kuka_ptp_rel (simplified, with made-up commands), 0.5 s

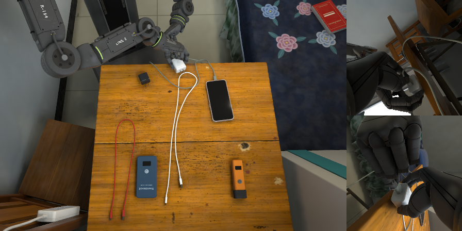R joints 61 12 -113 110 4 -56 34, 358 115 669, 52 -3 -85, 8 100 2, 34, tips 3 14 103, 21 60 105, 7 62 106, -9 36 47, -19 35 42. L joints -39 26 -14 112 143 -29 143, 312 118 671, 98 -13 -13, 12 99 -11, 0, tips 11 -39 102, 13 -50 107, 5 -38 53, -9 -36 47, -18 -35 43. Torso joints 611. Base. Camera 827 -133 1551, -30 15 -94, 44 90 0

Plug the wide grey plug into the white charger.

R: PTP_REL {A1 0.18, A2 0.09, A3 0.14, A4 -0.19, A5 0.28, A6 0.33, A7 -0.18}
R: GRIP(19.3)
R: SET_thumb({thumb_x -1.5, thumb_y 0.4, thumb_z 0.6})
R: SET_index({index_x -0.2, index_y 1.4, index_z 0.5})
R: SET_middle({middle_x 0.3, middle_y 0.8, middle_z 1.0})
L: PTP_REL {A1 -0.28, A2 0.43, A3 -0.10, A4 0.29, A5 -0.47, A6 0.35, A7 -0.23}
